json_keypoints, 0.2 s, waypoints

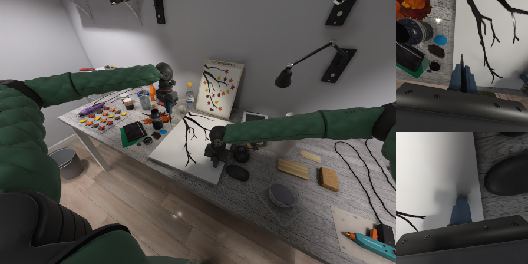R 576 103 789, 0 0 -100, -6 -100 0, 0. L 706 423 967, -1 0 -100, -18 -98 0, 7. Base. Head 21 41. Camera 141 35 1395, 70 27 -66, 35 -93 0
{"right": {"points": [575.8, 102.4, 909.3, 576.5, 112.7, 789.4, 575.3, 92.7, 789.3]}, "left": {"points": [708.2, 423.2, 1087.4, 704.0, 410.1, 967.4, 708.8, 436.6, 967.4]}, "base": [0.0, 0.0, 0.000], "head": [0.363, 0.710]}

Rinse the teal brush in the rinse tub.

{"right": {"points": [575.5, 102.5, 906.1, 576.2, 112.9, 786.2, 575.0, 92.5, 786.1]}, "left": {"points": [680.2, 462.0, 1070.9, 676.8, 452.4, 950.9, 680.9, 472.0, 950.9]}}
